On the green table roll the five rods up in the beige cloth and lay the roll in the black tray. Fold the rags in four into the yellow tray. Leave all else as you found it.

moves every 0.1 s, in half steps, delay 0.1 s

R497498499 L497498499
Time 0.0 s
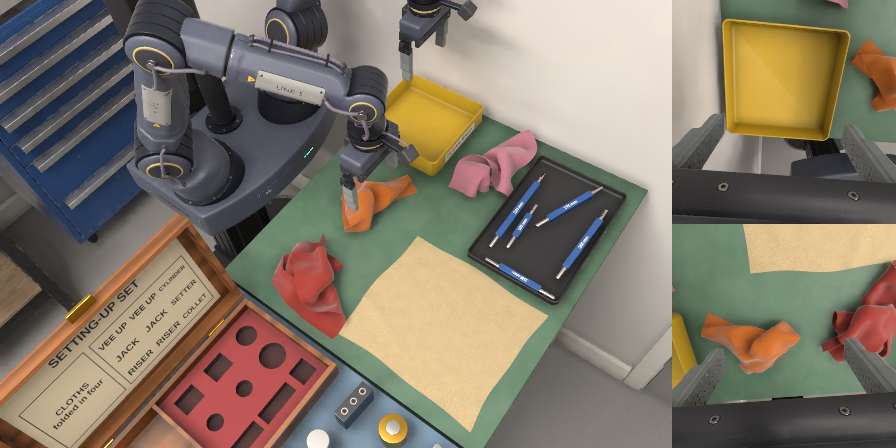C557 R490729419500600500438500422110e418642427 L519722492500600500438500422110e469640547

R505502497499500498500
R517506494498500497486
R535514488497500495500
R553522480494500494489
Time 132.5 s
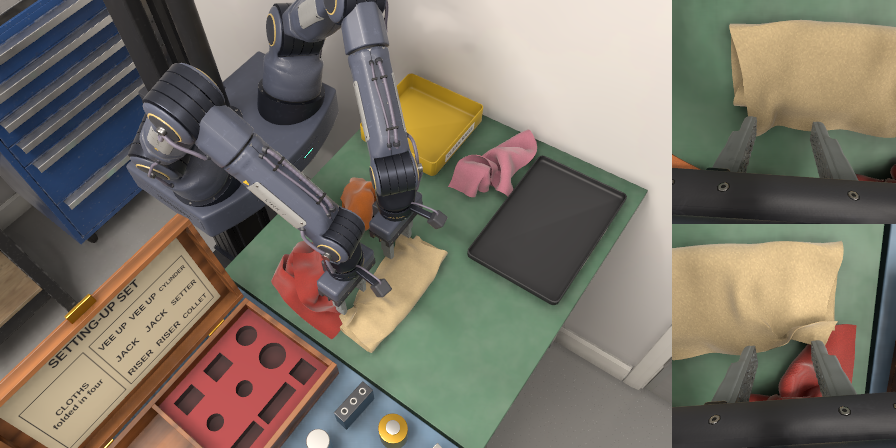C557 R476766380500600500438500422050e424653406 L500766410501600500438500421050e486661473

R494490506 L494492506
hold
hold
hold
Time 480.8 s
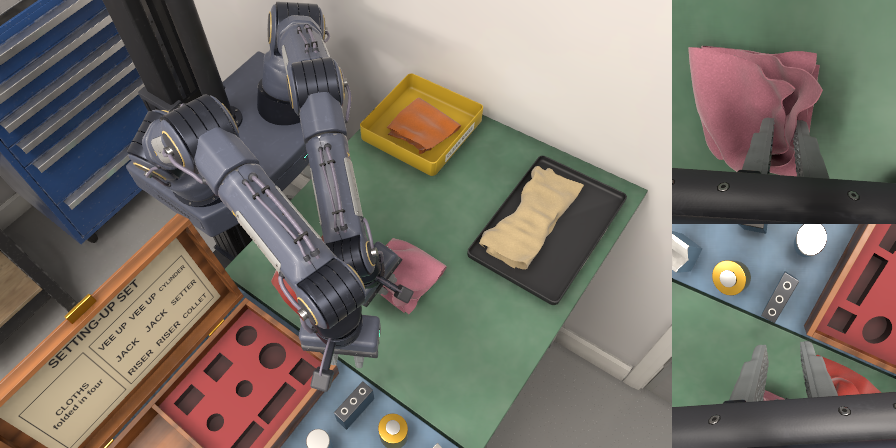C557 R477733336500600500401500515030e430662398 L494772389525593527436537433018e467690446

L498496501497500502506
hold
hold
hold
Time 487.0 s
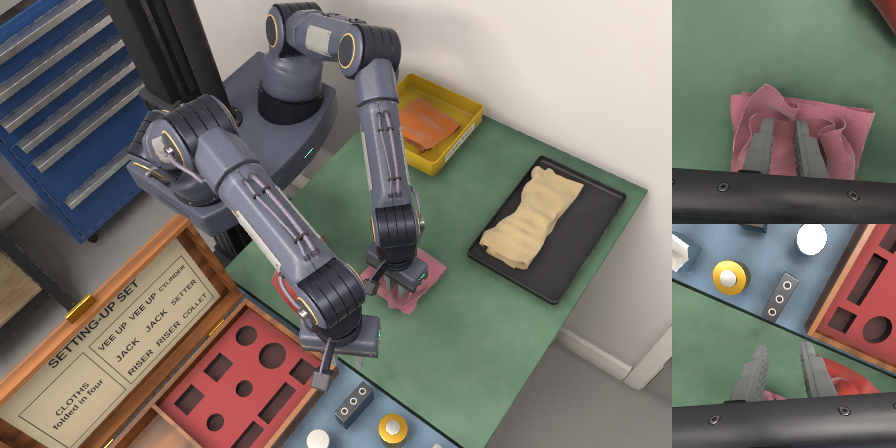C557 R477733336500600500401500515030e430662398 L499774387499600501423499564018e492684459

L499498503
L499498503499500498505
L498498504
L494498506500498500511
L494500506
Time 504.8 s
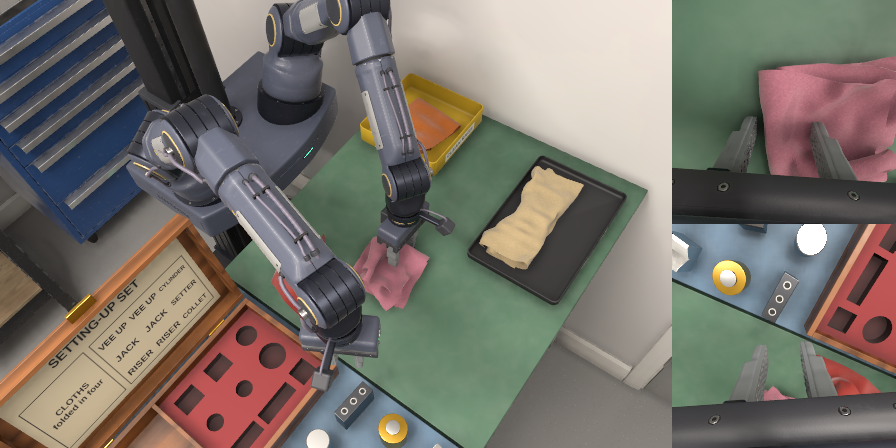C557 R477733336500600500401500515030e430663398 L503775409495600494438492422042e488666470

L492502495497500502495
L491502494495500503500
L491502494495500503493
L491502494495500503500
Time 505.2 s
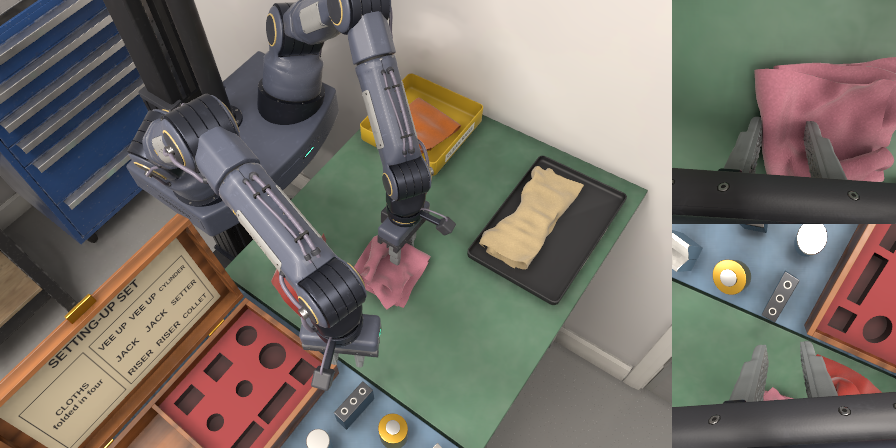C557 R477733336500600500401500515030e430663398 L502775408494600492438490422032e489666470

L492502495495500503496
L492502495496500505500
L493502497496500505494
L492502495493500504500
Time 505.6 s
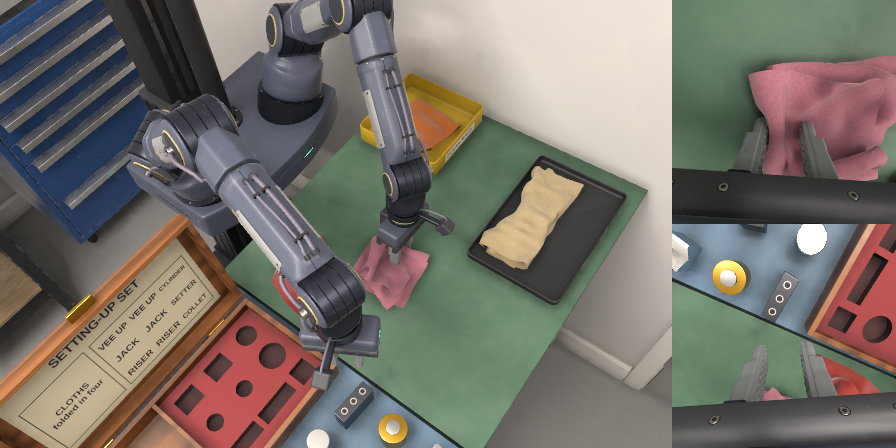C557 R477733336500600500401500515030e430663398 L501775407492599490439487422024e490666471

L495502496491500505496
L494502494492500507500
L495502496492500507495
L494504494490500506500
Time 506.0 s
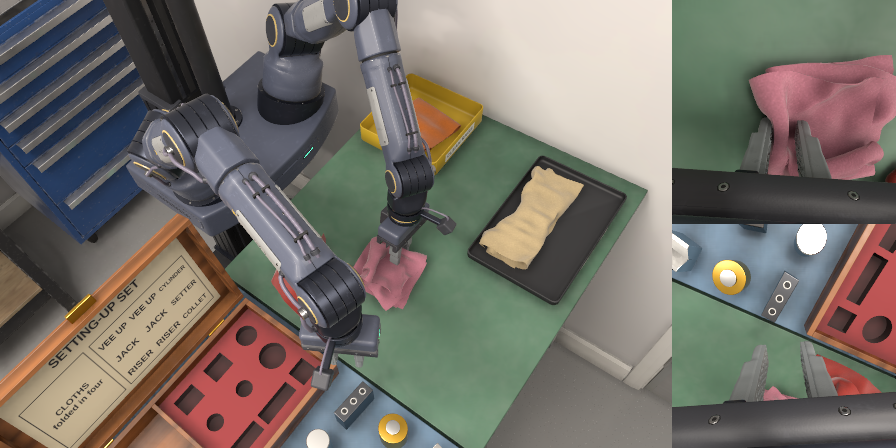C557 R477733336500600500401500515030e430662398 L501775406489598487439483423016e491666472

L495502496488500507495
L494504494
L492504495495500503496
L491504494
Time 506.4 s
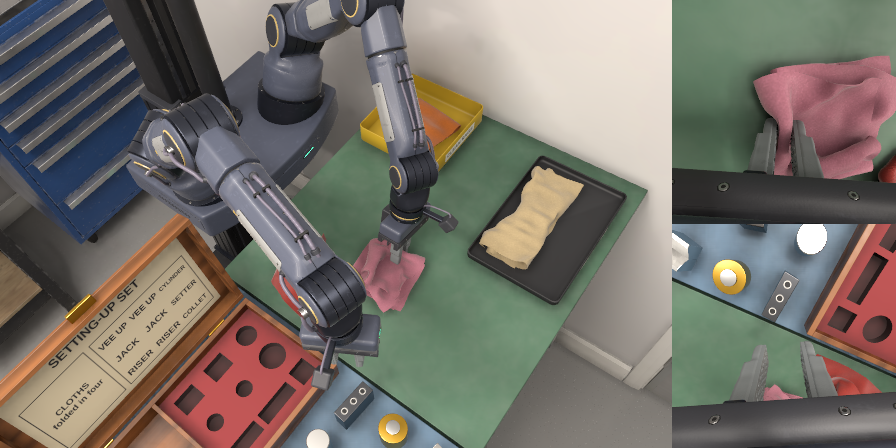C557 R477733336500600500401500515030e430663398 L500775406486597481440477424011e494666474

L491502494
L490502492
L491502494498502501495
hold
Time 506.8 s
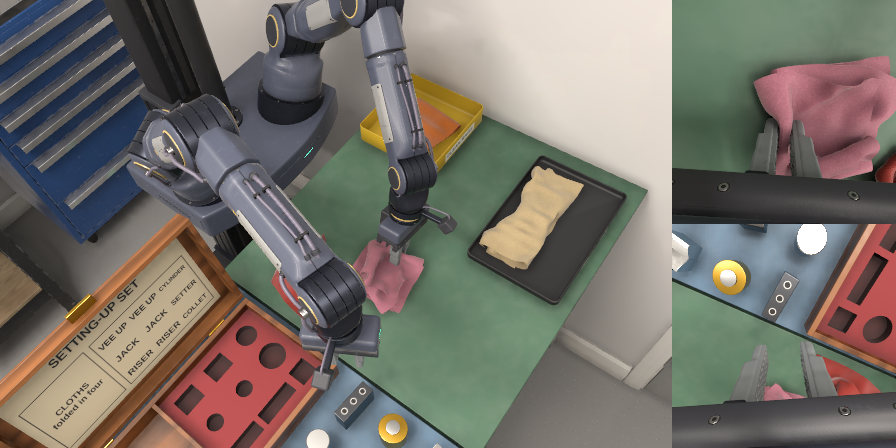C557 R477733336500600500401500515030e430663398 L500775405485597481440476424010e494666474

L495502499498500501495
L497502499498500501495
hold
L499500503
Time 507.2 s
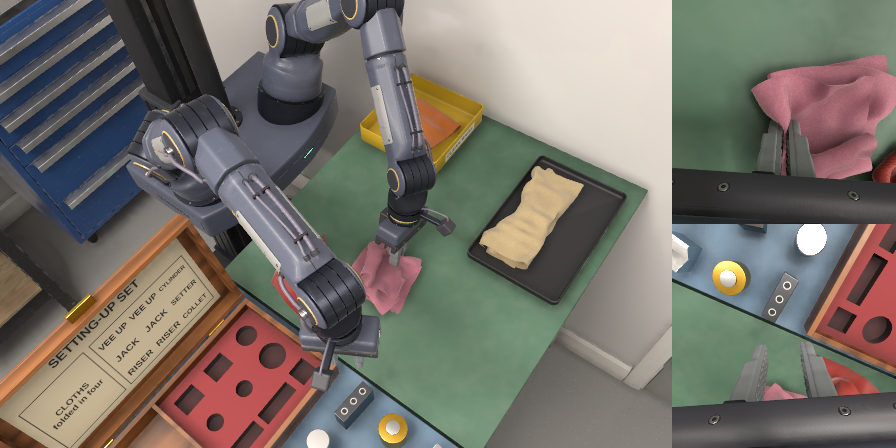C557 R477733336500600500401500515030e430663398 L499775404485597481439475424004e494667474

hold
L500500504502498499490
hold
hold
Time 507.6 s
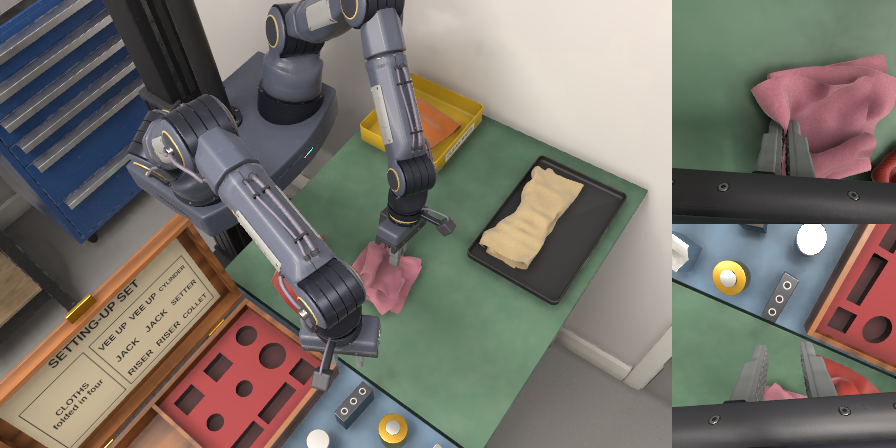C557 R477733336500600500401500515030e430662398 L499775404485597481440475424004e494667473

L500500504
L500496504502502499500
L499490503505502497500
L499486503506500494500
L498482501508500493500
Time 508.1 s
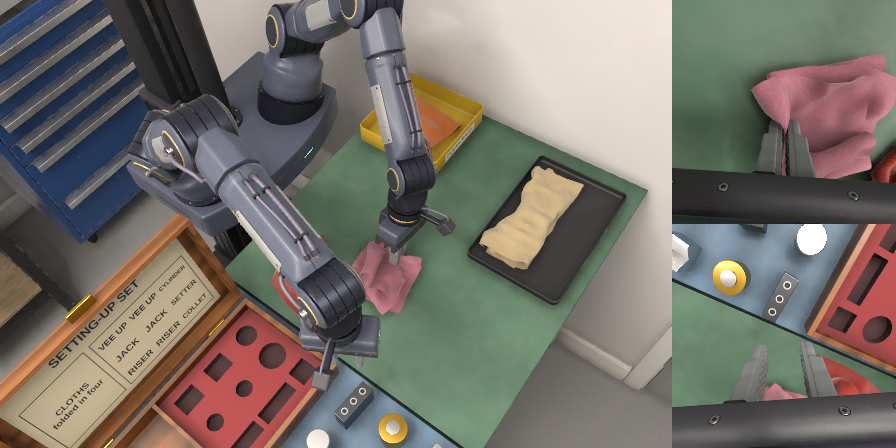C557 R477733336500600500401500515030e430662398 L499774404486597483439478424003e492666473

L499480503508500493500
L500480500506500494500
L498480501506500494500
L498482501507500496500
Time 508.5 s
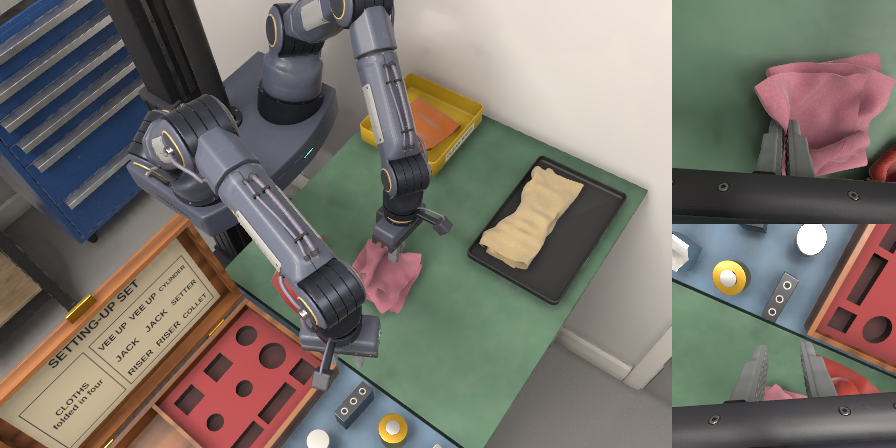C557 R477733336500600500401500515030e430662398 L499771404490599487438483423003e489664472

L498484501507500496500
L499488503505500497500
L499490503502500496500
hold
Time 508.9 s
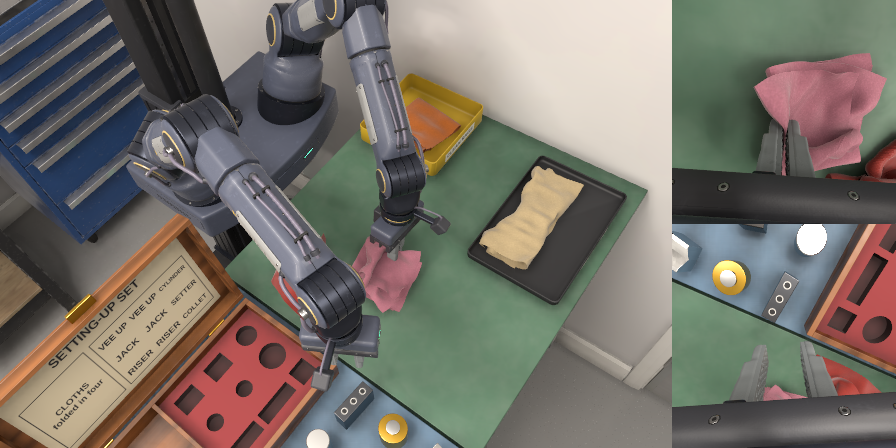C557 R477733336500600500401500515030e430662398 L499767404493599491438489422003e486663471

hold
hold
L498496501
L497492499
L496486498
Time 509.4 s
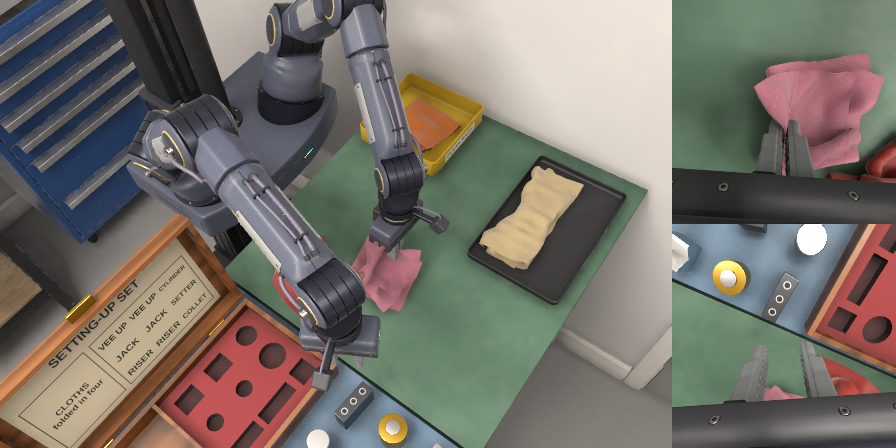C557 R477733336500600500401500515030e430662398 L498767404493599491438489422003e486663471

L495484499
L493480497
L493478497
L493478497
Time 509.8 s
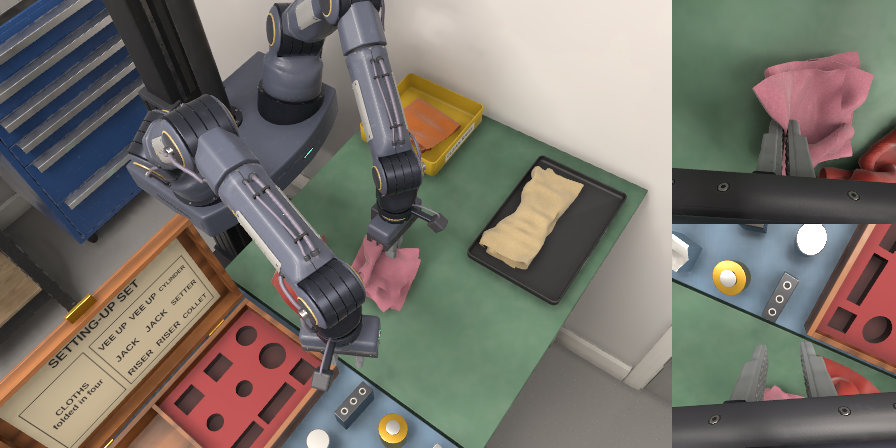C557 R477733336500600500401500515030e430662398 L497763402494599491438489422003e484662472

L493478497
L493478497
L493480497
L495484499
